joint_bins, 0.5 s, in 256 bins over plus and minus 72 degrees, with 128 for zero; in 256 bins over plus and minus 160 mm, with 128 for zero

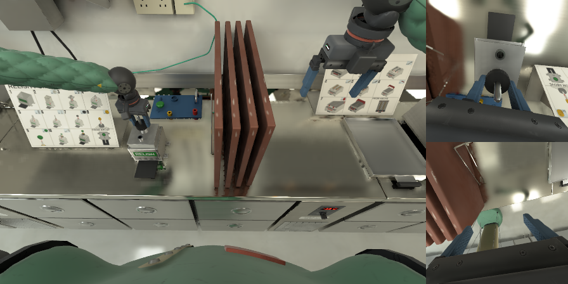R joints 65 60 -45 138 98 -114 75, 507 -270 1345, 0 0 -100, 0 -100 0, 110. L joints 103 56 -128 117 -97 62 54, 651 311 1048, 0 0 -100, 11 99 0, 48. Torso joints 901. Base. Camera 136 1 1649, 58 1 -82, 2 -100 0

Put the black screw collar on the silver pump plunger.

128 128 128 128 128 128 128 255 131 127 124 128 129 125 23 98 129 128 128 128
